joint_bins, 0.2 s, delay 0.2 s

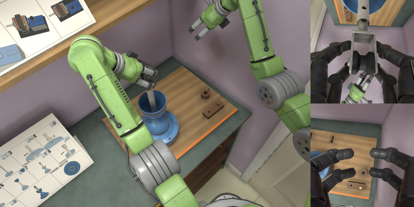R joints 17 -1 86 53 62 -131 121, 612 -293 1241, 57 8 -82, 14 -99 0, 23, tips 18 -19 131, 18 19 131, -18 19 130, -18 -19 130. L joints -6 19 75 37 113 -158 -79, 558 -11 1256, 1 -63 -78, 100 1 0, 30, tips 19 22 146, 18 -23 146, -18 -4 146, -18 5 145. Torso joints 812. Base. Camera 130 231 1786, 50 -28 -82, -63 -77 -12

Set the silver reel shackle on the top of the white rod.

128 128 128 128 128 128 128 46 128 128 128 128 128 128 128 128 128 128 128 128 128 124 123 135 124 132 123 30 128 128 128 128 128 128 128 128 128 128 128 128 128 128 128 128
